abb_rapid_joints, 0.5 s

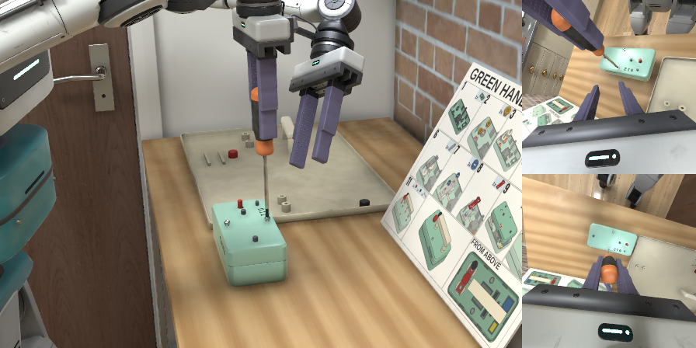R joints 114 -9 -100 63 -63 89 -131, 452 102 213, 1 0 -100, -35 94 0, 29. L joints 98 42 -104 69 140 -79 55, 516 156 146, -20 -62 -76, -62 68 -40, 46. Torso joints 382. Base. Camera 529 -1031 574, -7 93 -36, 100 6 -3
T_ROB_R: MoveAbsJ [113.6,-9.0,-99.7,62.6,-63.5,89.1,-130.9], vmax, fine, tool0;
T_ROB_R: g_MoveTo 28.9;
T_ROB_L: MoveAbsJ [97.5,41.6,-104.4,69.3,139.9,-79.3,55.0], vmax, fine, tool0;
T_ROB_L: g_MoveTo 46.4;
Set_torso [381.9];
Set_base [0.0,0.0,0.0];

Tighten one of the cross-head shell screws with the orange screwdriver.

T_ROB_R: MoveAbsJ [118.0,-10.2,-107.4,62.5,-55.3,84.8,-70.7], vmax, fine, tool0;
T_ROB_R: g_MoveTo 0.8;
T_ROB_L: MoveAbsJ [97.6,41.5,-104.4,69.1,140.0,-79.5,55.0], vmax, fine, tool0;
Set_torso [380.3];
